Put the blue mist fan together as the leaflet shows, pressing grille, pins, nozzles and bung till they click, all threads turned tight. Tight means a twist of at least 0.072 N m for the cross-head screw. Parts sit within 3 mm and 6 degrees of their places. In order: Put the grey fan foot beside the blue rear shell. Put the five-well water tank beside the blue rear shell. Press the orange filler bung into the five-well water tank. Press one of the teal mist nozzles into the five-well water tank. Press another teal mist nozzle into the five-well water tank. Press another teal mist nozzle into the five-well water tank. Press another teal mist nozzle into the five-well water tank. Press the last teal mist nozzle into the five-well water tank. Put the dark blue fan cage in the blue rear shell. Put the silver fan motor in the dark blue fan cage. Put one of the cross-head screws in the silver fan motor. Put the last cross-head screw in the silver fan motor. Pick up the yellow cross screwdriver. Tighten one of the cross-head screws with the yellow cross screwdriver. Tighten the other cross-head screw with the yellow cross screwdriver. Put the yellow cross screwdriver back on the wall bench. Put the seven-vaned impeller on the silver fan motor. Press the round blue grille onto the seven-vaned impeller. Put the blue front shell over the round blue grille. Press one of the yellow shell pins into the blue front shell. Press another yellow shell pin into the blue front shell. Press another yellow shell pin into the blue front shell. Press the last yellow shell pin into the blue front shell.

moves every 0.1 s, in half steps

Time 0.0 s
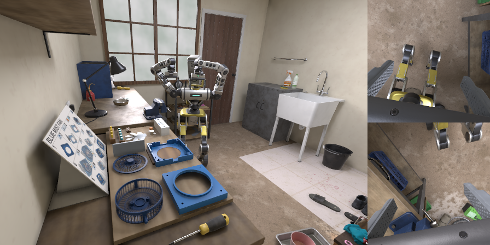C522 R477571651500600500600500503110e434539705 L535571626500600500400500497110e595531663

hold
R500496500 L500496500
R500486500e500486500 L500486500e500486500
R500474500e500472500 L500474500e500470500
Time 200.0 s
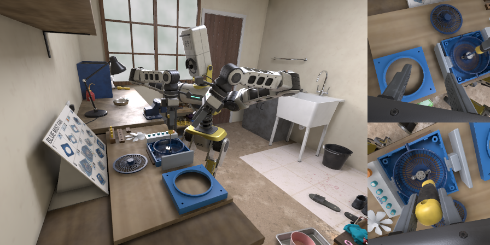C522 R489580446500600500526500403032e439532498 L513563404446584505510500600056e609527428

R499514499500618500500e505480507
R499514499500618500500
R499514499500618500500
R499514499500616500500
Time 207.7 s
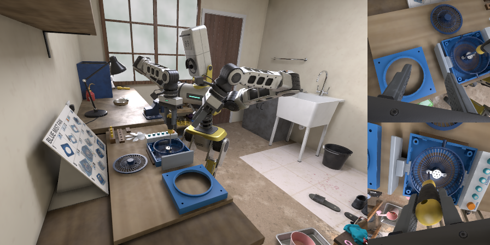C522 R488580446500600500418500558032e445518503 L513563404446584505510500600056e609527428

R500502500500396500500
R501500499500396500500
R501500499500396500500
R500500500500394500500e491520492
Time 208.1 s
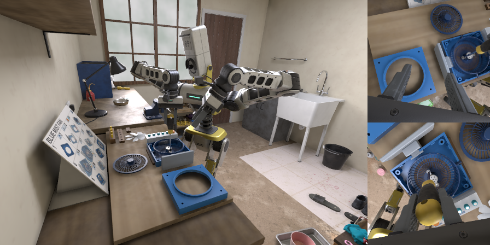C522 R488580446500600500401500483032e442524501 L513563404446584505510500600056e609527428

R500500500500394500500
R500500500500396500500
R500502500500396500500
R500502500500402500500
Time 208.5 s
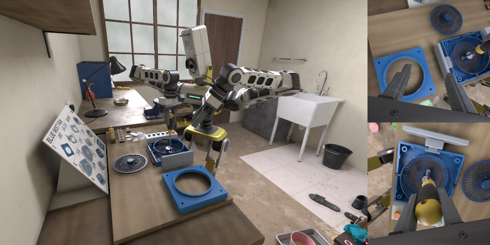C522 R488580446500600500434500424032e440529499 L513563404446584505510500600056e609527428

R500510500500438500500
R503516500
hold
hold
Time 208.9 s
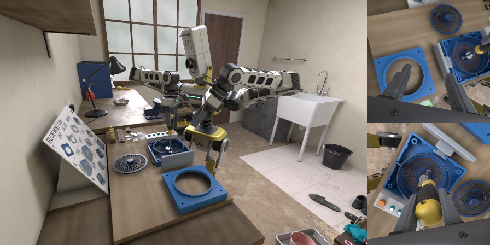C522 R489581446500600500467499406032e439531499 L513562404446584505510500600056e609527428

hold
R500514500
R500514500500508500500
R499514499501544499500
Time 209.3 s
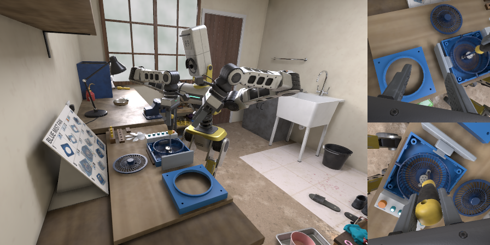C522 R489581446500600500461499408032e439531499 L513563404446584505510500600056e609527428

R499514499501584499500e505484507
R499514499500602500500e506478508
R500514500500606500500e507478507
R500514500500608500500
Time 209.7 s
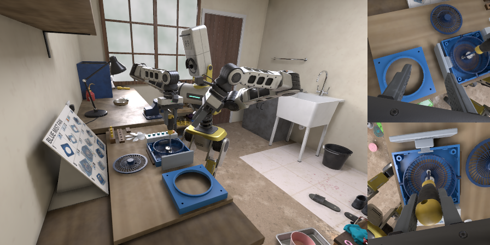C522 R488581446500600500409500458032e441527500 L513562404446584505510500600056e609527428

R500514500500608500500
R500514500500608500500
R500514500500608500500
R499514501501608499500
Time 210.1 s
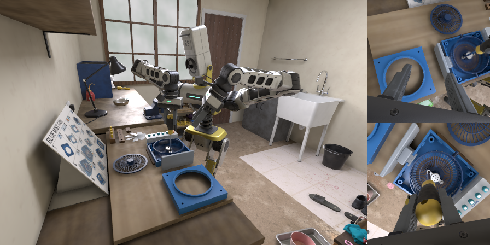C522 R488581446500600499406500534032e443522502 L513563404446584505510500600056e609527428

R499514501501608499500e516474509
R500514500501610499500
R501514501503606500500
R501514501501580499500
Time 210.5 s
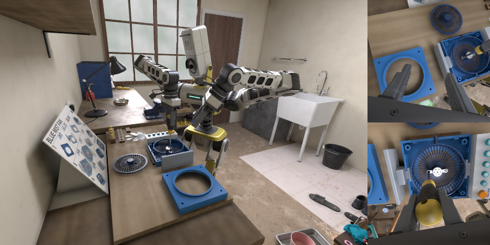C522 R488581446500600500447500585032e446516504 L513563404446584505510500600056e609527428

R501514501501554499500
R500514500501542499500
R500514500501540499500
R500514500501540499500
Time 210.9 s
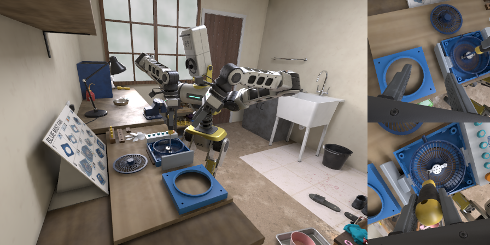C522 R488581446500600500477500597032e448514505 L513563404446584505510500600056e609527428

R500514500501540499500
R501514501501540499500
R501514501501540499500
R499500499500498500500
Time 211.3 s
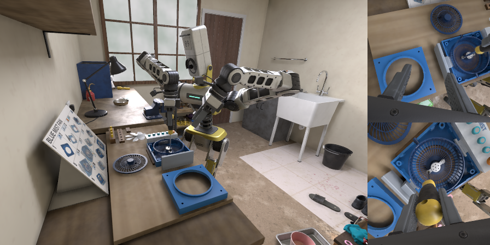C522 R488581447500600500502500600032e450512506 L513563404446584505510500600056e609527428

hold
hold
hold
hold
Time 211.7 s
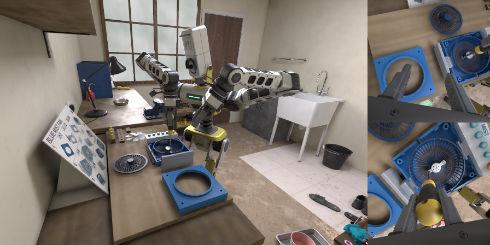C522 R488581446500600500495500600032e449512506 L513563404446584505510500600056e609527428

R501504501500526500500
R503508503501550499500
R503510503501560499500
R501510501501560499500
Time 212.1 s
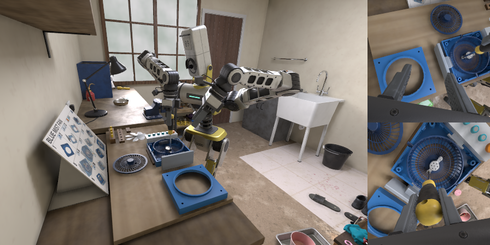C522 R488581447499600499528501596032e451510507 L513562404446584505510500600056e609527428

R501510501501540499500
hold
hold
R500506500501498499500
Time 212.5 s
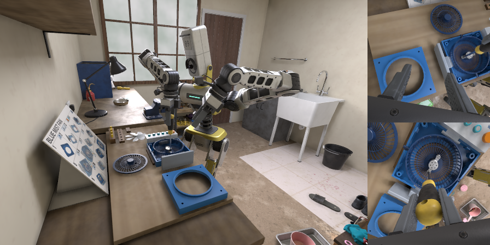C522 R488581447499600499537501593032e452509507 L513563404446584505510500600056e609527428

R499504499501492499500
R499500499501490499500
R500492500501490499500 L497500503
R500478500500498500500 L490500515500506500500
